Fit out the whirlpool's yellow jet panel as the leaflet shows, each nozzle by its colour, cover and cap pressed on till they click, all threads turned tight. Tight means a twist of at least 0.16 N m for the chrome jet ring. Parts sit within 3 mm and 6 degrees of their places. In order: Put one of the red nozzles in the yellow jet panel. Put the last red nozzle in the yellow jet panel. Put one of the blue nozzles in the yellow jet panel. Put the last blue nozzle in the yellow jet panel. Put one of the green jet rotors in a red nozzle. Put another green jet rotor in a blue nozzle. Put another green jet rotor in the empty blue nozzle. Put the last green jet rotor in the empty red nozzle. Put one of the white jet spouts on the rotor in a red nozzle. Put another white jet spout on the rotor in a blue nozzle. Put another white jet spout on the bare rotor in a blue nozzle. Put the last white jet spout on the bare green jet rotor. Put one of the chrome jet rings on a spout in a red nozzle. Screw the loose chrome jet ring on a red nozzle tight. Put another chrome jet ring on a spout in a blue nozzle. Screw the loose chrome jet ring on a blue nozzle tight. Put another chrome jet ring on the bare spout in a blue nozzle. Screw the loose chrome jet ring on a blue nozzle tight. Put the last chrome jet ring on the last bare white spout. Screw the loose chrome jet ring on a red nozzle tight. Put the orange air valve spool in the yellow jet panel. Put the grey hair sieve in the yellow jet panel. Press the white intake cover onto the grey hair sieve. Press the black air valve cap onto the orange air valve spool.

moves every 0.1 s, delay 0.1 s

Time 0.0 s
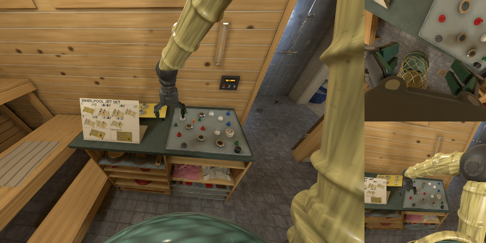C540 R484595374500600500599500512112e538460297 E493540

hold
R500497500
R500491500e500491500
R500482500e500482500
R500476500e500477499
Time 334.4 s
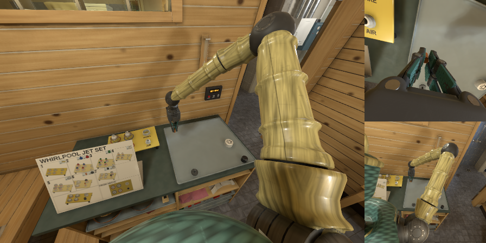C540 R480645404500600500596500528011e562508363 E478540

R448499492e458503505
R448500492e458504504
R448500492e458506503
R449502492e459509503
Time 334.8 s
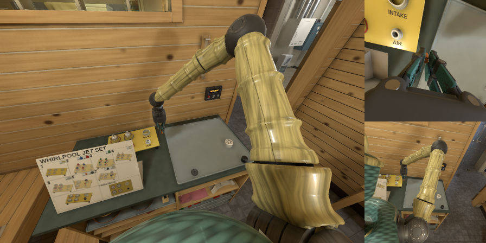C540 R457645401500600500596500528011e544510365 E478540

R452507493e460511503
R458514494e462514503
R467520495e468517504
R477523496e475517504
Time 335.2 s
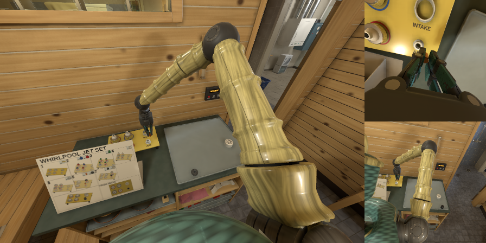C540 R439650398500600499596500528011e528516367 E478540

R487519498501500500500e484513503
R495514499e491509503
R498506500e497504502
R499502500e499501500
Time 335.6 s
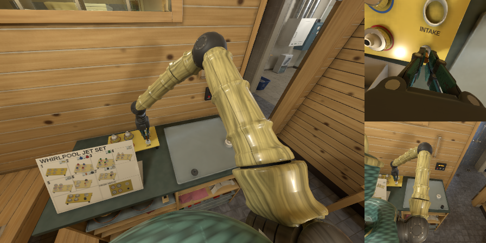C540 R435657398500600500596499528011e523520368 E478540

hold
hold
R501500500
R501501500
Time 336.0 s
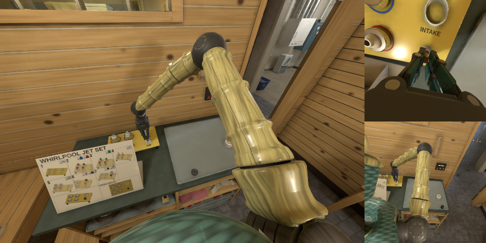C540 R435657398500600500596500528011e523520368 E478540

R501503500
R500505500
R500506500
R500507500
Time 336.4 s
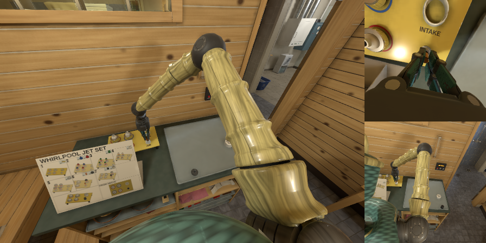C540 R436659398500600500596500528011e522521368 E478540

R501509500
R501511500
R500510500
R500509500
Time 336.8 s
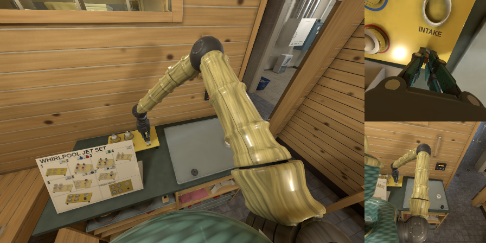C540 R436662398500600500596500528011e521523368 E478540

R500506500
R500504500
hold
hold
